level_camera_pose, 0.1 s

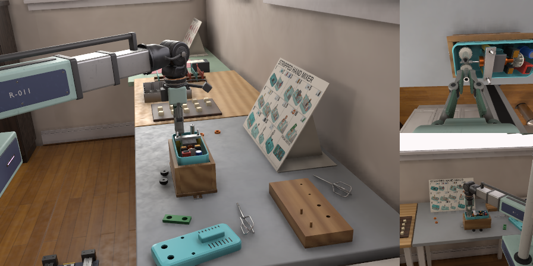R -86 422 1146, 0 100 0, 16 0 -99, 12. Base. Camera 562, -2 36 93, 100 5 0
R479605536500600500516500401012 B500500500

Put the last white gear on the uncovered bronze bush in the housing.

R479606536500600500515500401027
